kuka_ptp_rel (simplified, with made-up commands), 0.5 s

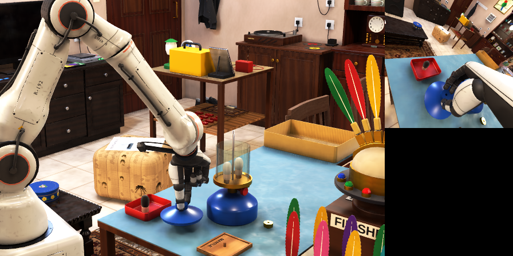R joints 11 19 124 56 40 -125, 559 32 865, 0 0 -100, 67 74 0, 26, tips 21 41 176, 34 90 178, 9 88 177, -14 57 85, -30 57 77. Torso joints 521. Camera -313 -1223 1549, 56 77 -29, 81 -59 0

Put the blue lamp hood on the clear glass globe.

PTP_REL {A1 -0.60, A2 -13.00, A3 -3.45, A4 -19.34, A5 7.90, A6 22.54}
GRIP(10.3)
SET_thumb({thumb_x 0.2, thumb_y 4.3, thumb_z -1.9})
SET_index({index_x -0.6, index_y -2.2, index_z -0.8})
SET_middle({middle_x 0.2, middle_y -2.4, middle_z -1.4})
SET_ring({ring_x -0.8, ring_y 2.1, ring_z -3.2})
SET_little({little_x -0.8, little_y 1.7, little_z -4.0})
